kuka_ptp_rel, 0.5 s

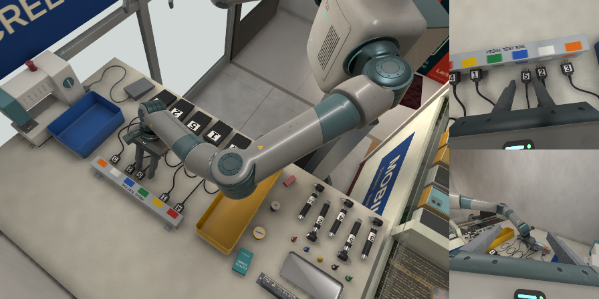R joints 51 32 -15 88 -64 82 -40, 659 -154 400, 3 99 -13, 99 -4 -14, 128. L joints 76 27 -96 82 57 -83 -70, 728 225 22, 25 29 -92, 76 -65 0, 47. Torso joints 796. Camera 553 672 966, -11 -47 -87, -99 11 6

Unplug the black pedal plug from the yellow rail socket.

R: PTP_REL {A1 -0.01, A2 -0.01, A3 -0.01, A4 0.05, A5 -0.03, A6 -0.03, A7 0.03}
L: PTP_REL {A1 2.04, A2 10.50, A3 1.37, A4 13.13, A5 1.86, A6 -3.06, A7 0.62}
